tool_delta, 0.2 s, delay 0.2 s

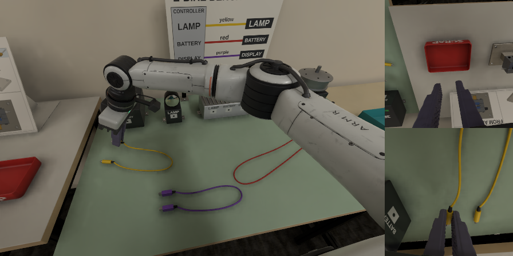R -245 402 359, -36 93 7, -17 0 -99, 10. L -487 191 162, -11 91 40, -96 0 -28, 26. Base. Head -16 44. Camera 449, 0 69 72, 100 0 0

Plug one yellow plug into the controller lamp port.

R558471418513500532490 L500500500 B500500500 E499500
